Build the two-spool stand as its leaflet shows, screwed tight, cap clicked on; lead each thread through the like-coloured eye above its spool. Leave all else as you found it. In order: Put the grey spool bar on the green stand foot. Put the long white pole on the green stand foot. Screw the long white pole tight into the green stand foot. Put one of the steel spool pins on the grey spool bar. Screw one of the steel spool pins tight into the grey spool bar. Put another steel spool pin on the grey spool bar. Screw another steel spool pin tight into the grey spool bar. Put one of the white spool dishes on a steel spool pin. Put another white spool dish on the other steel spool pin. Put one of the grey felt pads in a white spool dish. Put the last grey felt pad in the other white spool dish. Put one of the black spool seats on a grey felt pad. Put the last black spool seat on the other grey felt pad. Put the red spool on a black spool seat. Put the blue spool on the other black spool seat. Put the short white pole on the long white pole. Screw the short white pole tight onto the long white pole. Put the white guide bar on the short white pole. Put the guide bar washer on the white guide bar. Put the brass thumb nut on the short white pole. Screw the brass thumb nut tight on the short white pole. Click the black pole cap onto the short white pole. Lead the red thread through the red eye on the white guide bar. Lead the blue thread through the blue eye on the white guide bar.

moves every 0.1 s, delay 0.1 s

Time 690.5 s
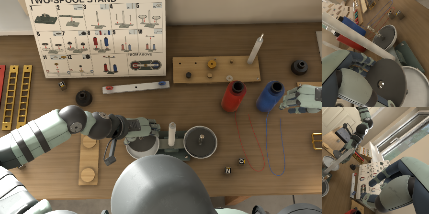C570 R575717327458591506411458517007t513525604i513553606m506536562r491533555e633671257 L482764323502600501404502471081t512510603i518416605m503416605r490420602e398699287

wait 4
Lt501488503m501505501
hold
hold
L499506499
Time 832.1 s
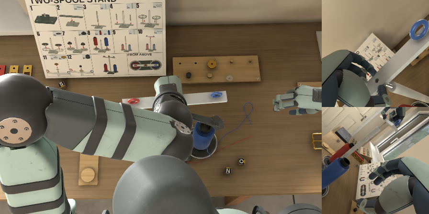C570 R574717327458591507411458517036t513515604i520564605m505564605r492534555e633672257 L504690324504600504511503401011t514478591i515446592m505462553r492464547e452608288

hold
hold
hold
hold
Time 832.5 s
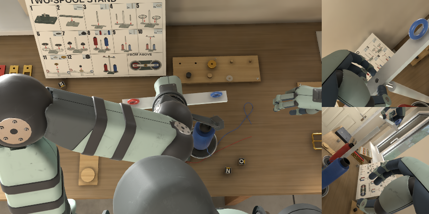C570 R574717327458591507411458517036t513515604i520564605m505564605r492534555e633672257 L504690324504600504511503401011t514478591i515446592m505462553r492464547e452608287

L499498499
L498497499499499500500
L498498499498497501500
L498500499498498501500
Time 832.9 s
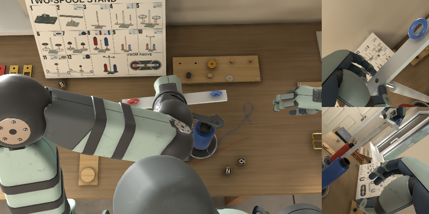C570 R574717327458591507411458517036t513515604i520564605m505564605r492534555e633672257 L504690324504600503512502401011t514478591i515446592m505462553r492464547e452608287

L499501499
L499502499
L499502499
L499502498
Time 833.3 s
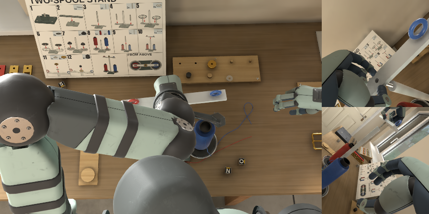C570 R574717327458591507411458517036t513515604i520564605m505564605r492534555e633672257 L504691324503600502514501401011t514478591i515446592m505462553r492464547e453609288

L499502498
L499502499
L499502499
hold
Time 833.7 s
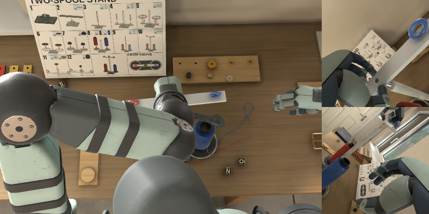C570 R574717326458591507411458517036t513515604i520564605m505564605r492534555e633672257 L504692324503600502514501401011t514478591i515446592m505462553r492464547e453609288

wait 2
L498500499
L498502499
L499504498
L499505498
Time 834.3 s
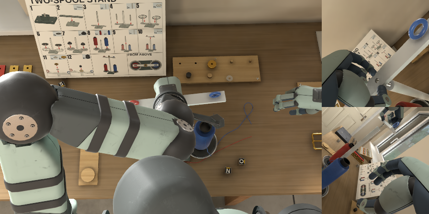C570 R574717326458591507411458517036t513515604i520564605m505564605r492534555e633672257 L504693324503600502513501401011t514478591i515446592m505462553r492464547e453609289

L499505499
L499505499
L499505499
L499505498
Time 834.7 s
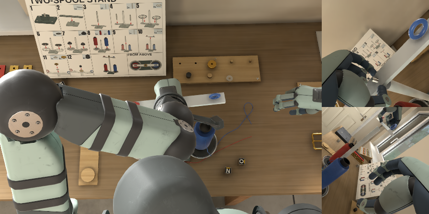C570 R574717327458591507411458517036t513515604i520564605m505564605r492534555e633672257 L504695324503600502514501401011t514478591i515446592m505462553r492464547e454610290

L499505498
L499504499
L499504499
L499505499
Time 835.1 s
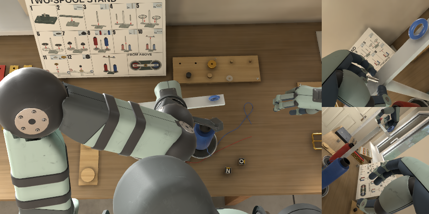C570 R574717327458591507411458517036t513515604i520564605m505564605r492534555e633672257 L504698324503600502514501401011t514478591i515446592m505462553r492464547e456611291

L499504498
hold
L499499499i501508496
hold
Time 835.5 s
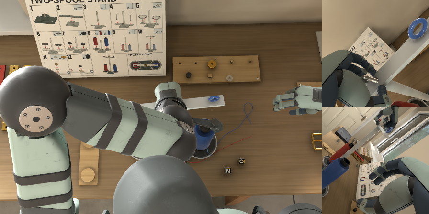C570 R574717327458591507411458517036t513515604i520564605m505564605r492534555e633672257 L504699324503600502514501401011t514478591i515446592m505462553r492464547e456611292

hold
hold
hold
hold
L498500498t500495498i501506498
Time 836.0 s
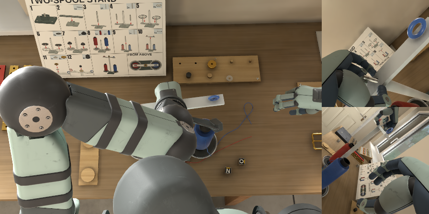C570 R574717327458591507411458517036t513515604i520564605m505564605r492534555e633672257 L504699324503600502514501401011t514478591i515446592m505462553r492464547e456611292

Lt500498499i500502499
Lt500501500i500499500
hold
Lt500502500i500499500
Li500499500
Lt499504501i499497500
Lt499507500i499493499m500501503r500501502
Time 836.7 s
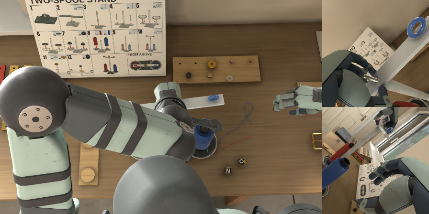C570 R574717327458591507411458517036t513515604i520564605m505564605r492534555e633672257 L504699324503600502514501401015t514480591i514443592m505462553r492464547e456611292

Lt499506500i499493500m500500505r500501504
Lt500503499m500500505r500501504
Li500498500m500500505r500501505
L499499499m500500504r500501504
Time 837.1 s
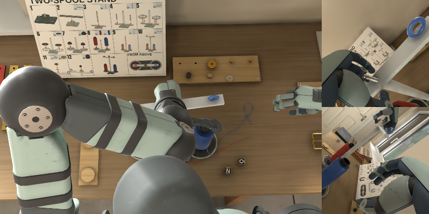C570 R574717326458591507411458517036t513515604i520564605m505564605r492534555e633672257 L504699324503600502514501401024t513486591i513436592m505463558r492465551e456611292

Lm500501504r500501504
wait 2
Rt500499500i500501500m500499500
Rt500494501i499507501m499491496
Rt500485501i496516501m499478482
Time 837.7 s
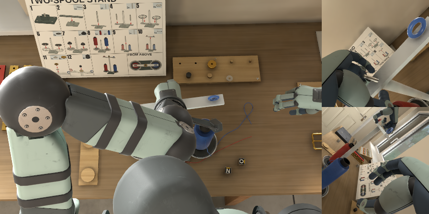C570 R574717327458591507411458517037t513515604i520565605m505563605r492534555e633672257 L504699324503600502514501401023t514486591i514436591m505464562r492466555e456611292

Rt500478499i496521499m499476469
Rt500480498i495518497m500483466
Ri498510498m500494476
Ri497504499m501498488
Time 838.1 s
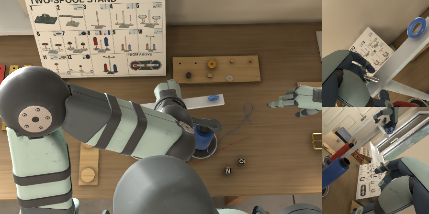C570 R574717327458591507411458517059t513491604i515588604m505537568r492534555e633672257 L504699324503600502514501401023t514486591i514436591m505464562r492466555e456611292

Rm501499495
hold
R498503502500501499500t500508501i499497501 L499494499
R495510508499502498500t500510498i499494501 L499485498
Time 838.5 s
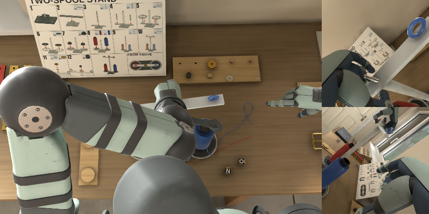C570 R574717327458591507411458517061t513490603i513589604m505536563r492534555e633672257 L504699324503600502514501401023t514486591i514436591m505464562r492466555e456611292

R492520516498504496500t500513493i500491498 L498475502501501500500
R490529525498507495500t500512488i500490493 L496468510501503499500
R488535530498508494500t500511488i500490489 L493467522502507499500
R486538533497509493500t500510493i500490489 L490472535503512498500
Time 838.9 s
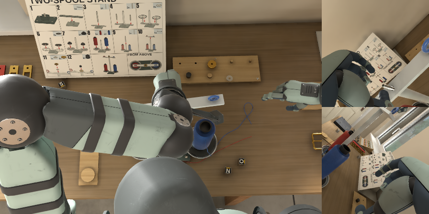C570 R571729337465594507410465526036t513507594i513575599m505536563r492534555e631666268 L503686328504600503509503400023t514486591i514436591m505464562r492466555e448608287

R486539534497509492500t501508497i501490493 L489477543504514497500
R486539534497509492500t500503499i501491497 L488479546504515497500
R486539534497509493500t500504499i500497499 L487479544505516497500
R487539533498509493500i500497500 L484483538505517497500e465519509
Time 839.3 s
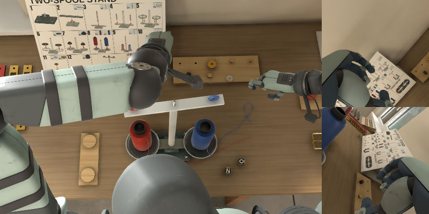C570 R566744349476597505410475537024t513514591i513564592m505536563r492534555e625664283 L499678346508599507490507401023t514486591i514436591m505464562r492466555e437611289

R487539533498509493500t500501499i500498499 L478489529506517497500e461522506
R486539533498509493500t501503499i501495498m500500498r500500499 L472496520506517497500
R485539534498509492500t500499500i500499500m500501500r500500501 L468503509506518497500
R486539534497509492500t500500501i500498500r500501500e463528530 L465510499505518497500
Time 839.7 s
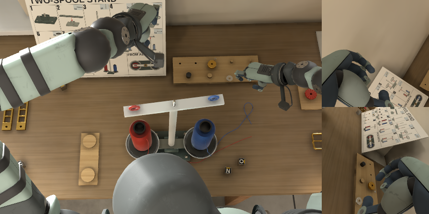C570 R560764366488599503414488550019t514517590i514561591m506536562r492534555e610673304 L488675358515598512463517409023t514486591i514436591m505464562r492466555e416622289

R487538533497509493500i500501501m500500501r500500501 L462516490505518497500
R488537531498509493500 L460520485505518497500
R490529526499507494500 L461522482505518497500
R493521518499505496500 L461524479505518497500
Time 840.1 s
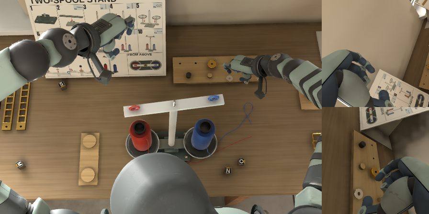C570 R556779379498600500420498560020t513516591i514562591m506537563r492534556e593685313 L472683353523596515442525423023t514486591i514436591m505464562r492466555e395638280

R496512510499504497500 L462525477505518497500
R499505503 L463527475505518497500
R501500500 L465528473505517497500
L466529472504517498500
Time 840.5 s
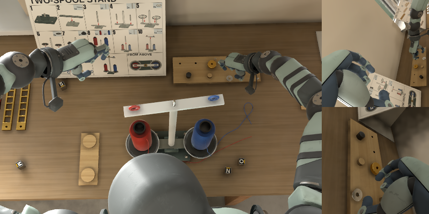C570 R554783382500600499422501563020t513516591i514562591m506537563r492534556e588689315 L456695343531594515426534442023t514486591i514436591m505464562r492466555e383655265

L467530472504517498500
L467530472504517498500
L468529472505516497500
L469528473504516498500
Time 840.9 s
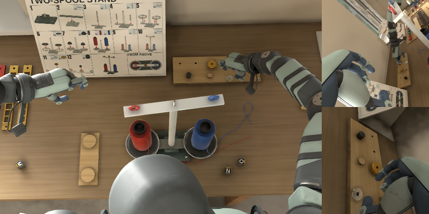C570 R555783382500600499422501563020t513516591i514562591m506537563r492534556e588689315 L443706333537592513417539461023t514486591i514436591m505464562r492466555e380665256

L475523478503513498500
L483516484502510499500
L490509490502506500500
hold
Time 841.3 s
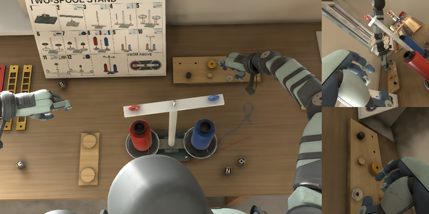C570 R554782382500600499422501563020t513516591i514562591m506537563r492534556e588689315 L434715325542590511413543478023t514486591i514436591m505464562r492466555e379672250

L500500498
hold
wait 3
R502499499 L503499499
hold
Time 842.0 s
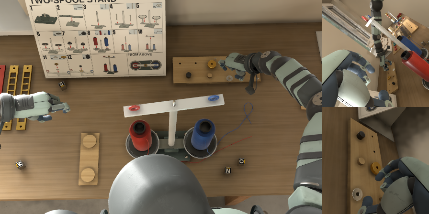C570 R555783382500600499422501563020t513516591i514562591m506537563r492534556e588689315 L433716325542590511412543479023t514486591i514436591m505464562r492466555e379672250

R502499499
hold
hold
R501509499
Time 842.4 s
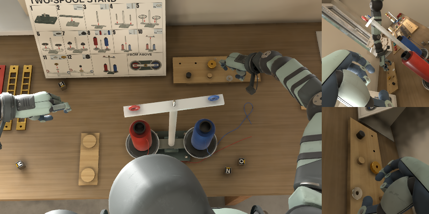C570 R555782382500600499422501563020t513516591i514562591m506537563r492534556e588689315 L434716325541590511412543479023t514486591i514436591m505464562r492466555e379672250

R501518500
R500521499
R500518499
R501510499
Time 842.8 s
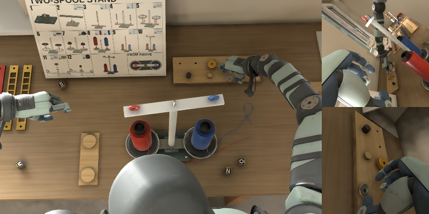C570 R555790382500600499422501562020t513516591i514562591m506537563r492534556e583697314 L434716325541590511412543479023t514486591i514436591m505464562r492466555e379672250

R501503499
hold
hold
hold
R501500498
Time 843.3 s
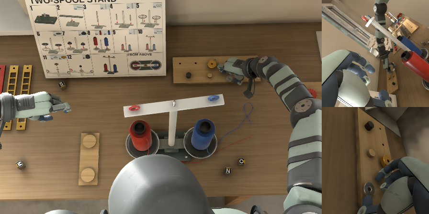C570 R555791382500600499422501562020t513516591i514562591m506537563r492534556e582698314 L434716325541590511412543479023t514486591i514436591m505464562r492466555e379672250

R501501499
R501502499
R500502499
R501502498
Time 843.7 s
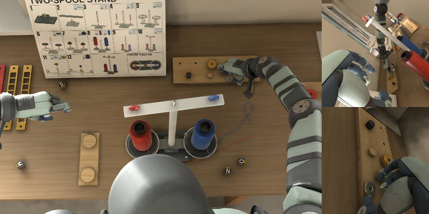C570 R555792382500600499422501562020t513516591i514561591m506537563r492534556e581699314 L434716325541590511412543479023t514486591i514436591m505464562r492466555e379672250

R501502498
R501499498
Ri499501501
R501499499
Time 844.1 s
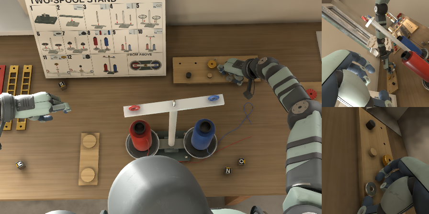C570 R555792382500600499422501562020t513516591i514562591m506537563r492534556e581699314 L434716325541590511412543479023t514486591i514436591m505464562r492466555e379672250

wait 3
Rt500503500i500497500
Rt501505500i501495500
Rt501505500
Ri501495500
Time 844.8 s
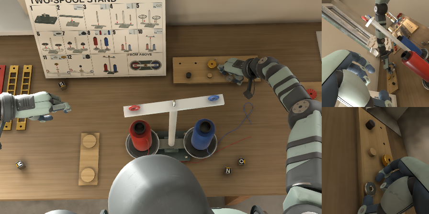C570 R555792382500600499422501563016t514519591i514558592m506537563r492534556e581699314 L434716325541590511412543479023t514486591i514436591m505464562r492466555e379672250

Rt500502500i500495500
Ri500495500
Rt500502499i500495500
Rt501503499i501495500
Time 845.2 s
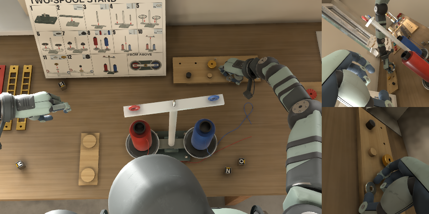C570 R555792382500600499422501562010t514522591i515553592m506536563r492534556e581699314 L434716325541590511412543479023t514486591i514436591m505464562r492466555e379672250

Rt501504500i500499500
Rt500501499i500498499m500500499r500500499
R501500498t500503498i501496497m500500497r500500497
hold
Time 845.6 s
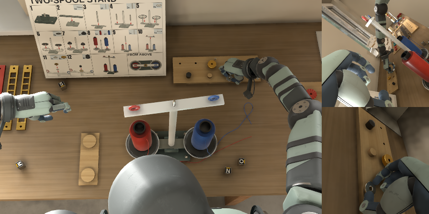C570 R555792382500600499422501563008t515523591i515552592m506536562r492534556e581699314 L434716325541590511412543479023t514486591i514436591m505464562r492466555e379672250

Rt500504499i501495498m500500497
Rm500500497r500500498
R500501499r500500498
Rm500500497r500500498
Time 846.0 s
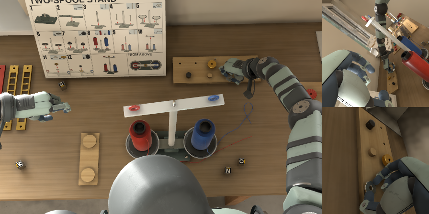C570 R555792382500600499422501563008t515524591i515552592m506537558r492534552e581699314 L434716325541590511412543479023t514486591i514436591m505464562r492466555e379672250

R501500498
Rm500500498r500500498
hold
hold
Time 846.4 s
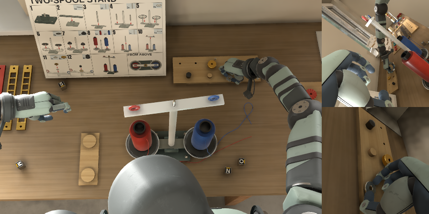C570 R555792382500600499422501562008t515524591i515552592m506537555r492534550e581699314 L434716325541590511412543479023t514486591i514436591m505464562r492466555e379672250

R501493499
R500487498t500502499i501495498m500501499r500501499
R500482499i500496499m500501500r500502500
R499481497500499500500t499502499m500500501
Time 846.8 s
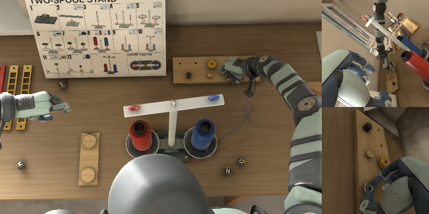C570 R555788382500600499422501563008t515524591i515552592m506537555r492535549e584694315 L434716325541590511412543479023t514486591i514436591m505464562r492466555e379672250

R495476493500497500500t499501499m500500502r500500501
R489471489500495500500r500499502
R483464485500493501500i501497498m500500502
R480459481500492501500
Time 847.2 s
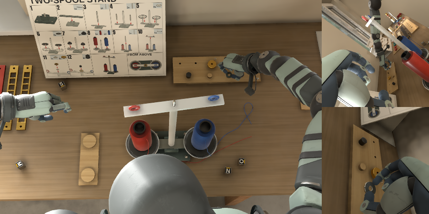C570 R551777378500600499418501557008t514523591i515552592m506537557r492534551e591682315 L434716325541590511412543479023t514486591i514436591m505464562r492466555e379672250

R478455479500491500500r500500501
R478454478500490500500e511466496
R478454479499490500500m500500501
R479454479499491500500
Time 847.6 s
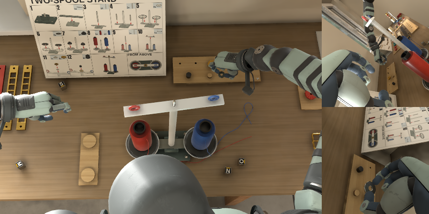C570 R542760371500600500412500547008t514523591i515552592m506537558r492534552e595670314 L434716325542590511412543479023t514486591i514436591m505464562r492466555e379672250

R480454479500491500500
R480455478500491500500
R480455477499491500500
R480454477499491500500e500474493
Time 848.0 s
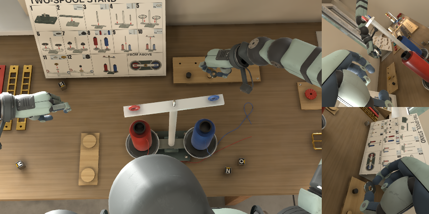C570 R533741362501600500406501535008t514523591i515552592m506537559r492534552e597656311 L434716325541590511412543479023t514486591i514436591m505464562r492466555e379672250

R481453478500491500500
R481454478500491500500
R481455478499490500500
R481454478499490500500
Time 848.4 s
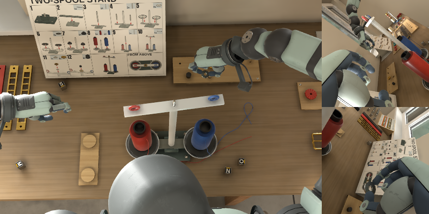C570 R525721353501600500403501523008t514523591i515552592m506537559r492534552e597644308 L434716325541590511412543479023t514486591i514436591m505464562r492466555e379672250

R481454478500491501500
R481455476500491501500
R480458472500489500500e493482492
R479461468500487500500
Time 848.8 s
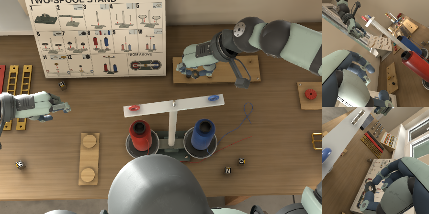C570 R515700342500600500400500506008t514523591i515552592m506537559r492534552e594632302 L434716325541590511412543479023t514486591i514436591m505464562r492466555e379672250

R479467463500486500500
R480472461500485500500
R483480464499487500500
R487489471499489500500
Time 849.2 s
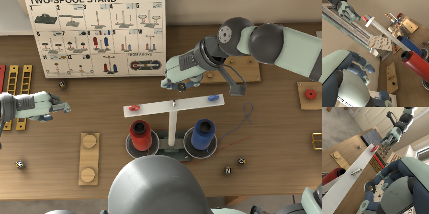C570 R507689329501600500401501488008t514523591i515552592m506537559r492534552e592627300 L434716325542590511412543479023t514486591i514436591m505464562r492466555e379672250

R493501483
R499510493
R501510498
hold
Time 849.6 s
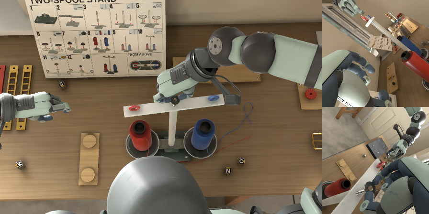C570 R504690323501600499402501481008t514523591i515552592m506537559r492534552e590625300 L434716325541590511412543479023t514486591i514436591m505464562r492466555e379672251

hold
hold
R501499499
R500499501
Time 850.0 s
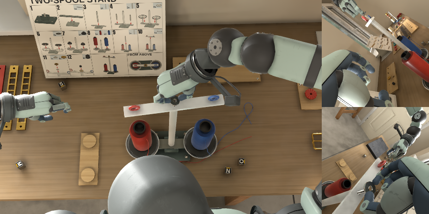C570 R504691323501600499402501481008t514523591i515552592m506537559r492534552e590626300 L434716325542590511412543479023t514486591i514436591m505464562r492466555e379672250

R500500501
R501502500
R501502499
R501502499
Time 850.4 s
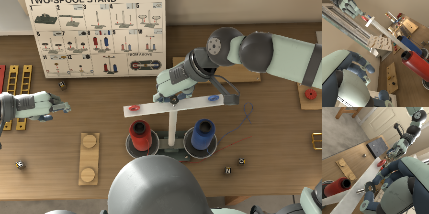C570 R504691324501600499402501481008t514523591i515552592m506537559r492534552e589626300 L434716325541590511412543479023t514486591i514436591m505464562r492466555e379672251

R501502499
R502503499
R502503499
R501503499
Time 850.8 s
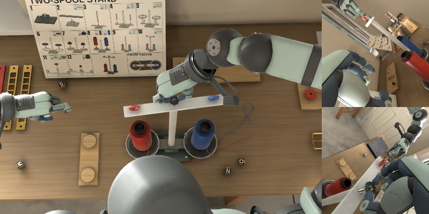C570 R504692324501600499402501481008t514523591i515552592m506537559r492534552e589626301 L434716325541590511412543479023t514486591i514436591m505464562r492466555e379672251

R501502498
R501502498
hold
R501501499
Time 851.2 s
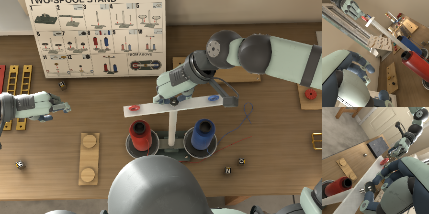C570 R504694324501600499402501481008t514523591i515552592m506537559r492534552e589627301 L434716325541590511412543479023t514486591i514436591m505464562r492466555e379672251

hold
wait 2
R501500498
R501502498
R502504499
